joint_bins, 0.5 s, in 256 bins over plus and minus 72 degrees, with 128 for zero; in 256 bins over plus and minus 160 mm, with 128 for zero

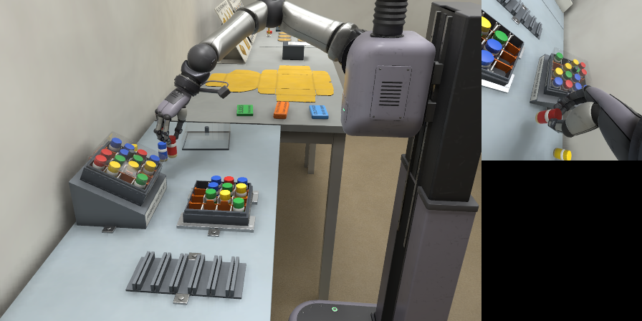R joints 113 32 63 102 -95 -39 18, 531 19 118, 14 -11 -98, 59 81 -1, 16, tips 13 26 105, 20 54 105, 5 54 106, -9 36 47. Torso joints 719. Base. Camera 264 992 533, 9 -90 -43, -100 -10 0

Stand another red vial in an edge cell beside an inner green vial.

129 98 135 132 108 114 177 3 128 128 128 128 128 128 128 128 128 128 128 128 128 128 128 128
